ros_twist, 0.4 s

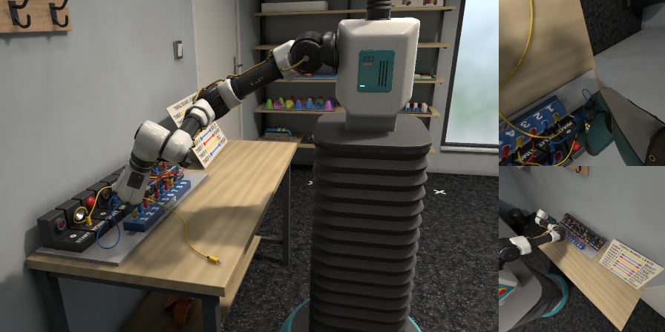R 291 -639 855, -57 -58 -58, 73 -4 -68, 1, tips 17 34 106, 19 56 108, 7 45 63, -10 44 55, -22 42 51. Base. Camera 1187 -62 1307, -91 -24 -34, -24 97 -3

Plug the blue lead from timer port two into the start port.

twist: {linear: {x: 0.070, y: -0.050, z: 0.024}, angular: {x: -0.52, y: -0.48, z: 0.02}}
gripper: {position: 0.000}
thumb: {thumb_x: -0.001, thumb_y: 0.003, thumb_z: -0.003}
index: {index_x: 0.001, index_y: -0.003, index_z: -0.003}
middle: {middle_x: 0.000, middle_y: 0.000, middle_z: 0.000}
ring: {ring_x: 0.000, ring_y: 0.000, ring_z: 0.000}
little: {little_x: 0.000, little_y: 0.000, little_z: 0.000}
cmd_vel: {linear: {x: 0.000, y: 0.000}, angular: {z: 0.000}}
